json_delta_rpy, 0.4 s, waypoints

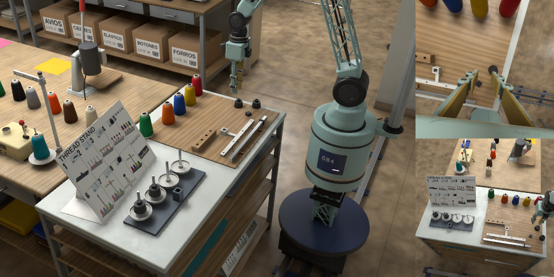R 95 -521 139, 3 0 -100, -100 -5 -3, 42. Camera 1784 256 1155, -71 -40 -58, -48 88 0

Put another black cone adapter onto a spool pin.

{"arm": {"position": {"x": -36.5, "y": -1.5, "z": -34.4}, "rotation": {"roll": 0.1, "pitch": 1.7, "yaw": -3.0}}}
